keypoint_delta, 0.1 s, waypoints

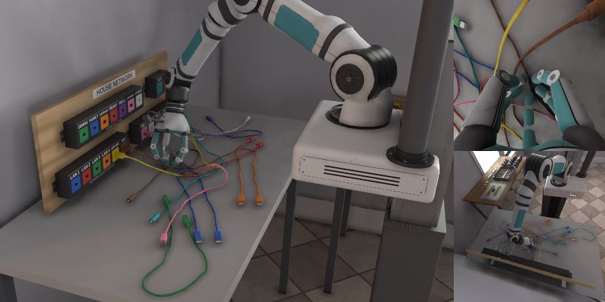R -161 687 1423, -10 91 -41, 21 42 88, 23, tips 0 -20 147, 20 -7 147, 12 15 146, -12 15 146, -20 -7 147. Base. Camera 707, 1 41 91, 100 -3 0

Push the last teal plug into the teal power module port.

R500503500502505510497495491t500508500i493502500m495494500r505495500l508502500 B500500500
